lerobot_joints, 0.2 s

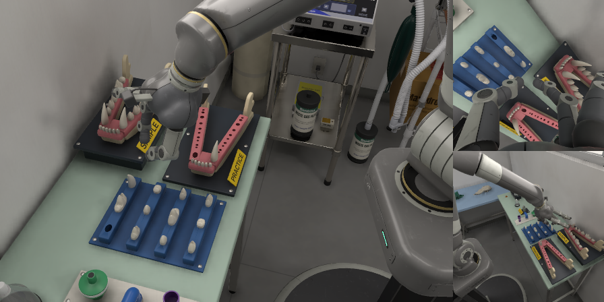R joints -29 14 -43 120 13 31 26, 597 -91 136, 40 -7 -91, 42 -87 25, 17, tips 0 -21 176, 30 124 157, 0 19 178, -30 124 157. Torso joints 705. Base. Camera 480 554 746, -4 -72 -70, -100 1 5
{"j1.pos": -29.4, "j2.pos": 13.6, "j3.pos": -42.9, "j4.pos": 120.2, "j5.pos": 13.3, "j6.pos": 31.4, "j7.pos": 26.1, "grip.pos": 11, "thumb_x.pos": 0.0, "thumb_y.pos": -21.5, "thumb_z.pos": 175.9, "index_x.pos": 30.3, "index_y.pos": 124.2, "index_z.pos": 157.5, "middle_x.pos": 0.0, "middle_y.pos": 19.1, "middle_z.pos": 177.9, "ring_x.pos": -30.3, "ring_y.pos": 124.3, "ring_z.pos": 157.3, "t1.pos": 705.1, "forward.pos": 0.0, "left.pos": 0.0, "turn_left.pos": 0.0}

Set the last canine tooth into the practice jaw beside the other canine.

{"j1.pos": -22.8, "j2.pos": 17.6, "j3.pos": -35.7, "j4.pos": 113.8, "j5.pos": 9.6, "j6.pos": 37.9, "j7.pos": 5.1, "grip.pos": 11, "thumb_x.pos": 0.0, "thumb_y.pos": -21.6, "thumb_z.pos": 175.9, "index_x.pos": 30.3, "index_y.pos": 125.0, "index_z.pos": 156.5, "middle_x.pos": 0.0, "middle_y.pos": 18.7, "middle_z.pos": 178.0, "ring_x.pos": -30.3, "ring_y.pos": 123.5, "ring_z.pos": 157.4, "t1.pos": 705.1, "forward.pos": 0.2, "left.pos": 0.0, "turn_left.pos": 0.0}
